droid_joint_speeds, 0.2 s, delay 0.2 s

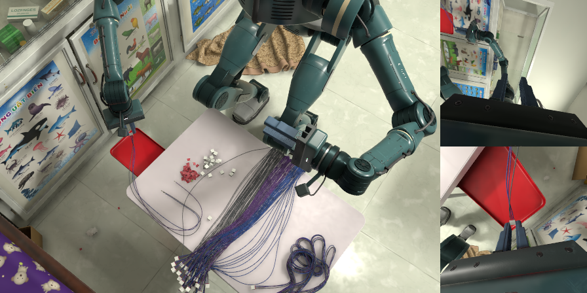R joints 72 37 -99 79 79 -68 -12, 505 -220 513, 0 0 -100, 84 -55 0, 11. L joints 38 56 -17 92 147 -78 25, 452 234 911, 1 -100 0, -1 0 100, 26. Torso joints 147. Camera 935 471 1820, -37 -29 -88, -59 81 -2

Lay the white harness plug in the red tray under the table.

[-0.02, -0.01, 0.00, 0.00, -0.01, 0.01, 0.01, 0.93, 0.00, 0.00, 0.00, 0.00, 0.00, 0.00, 0.00, 0.76, 0.000]
